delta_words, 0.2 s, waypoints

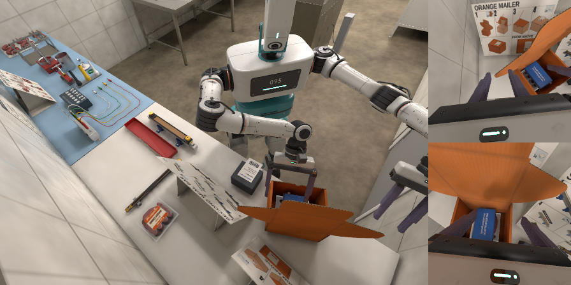R 188 766 284, -14 82 -56, -96 1 27, 128. L 438 660 162, -35 82 -45, -79 0 61, 50. Base. Camera 975, -9 81 58, 99 11 0

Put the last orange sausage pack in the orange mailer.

R left 52 up 15 away 11 ccw 3 tipleft 1 L left 1 away 1 tipaway 0 B500500500
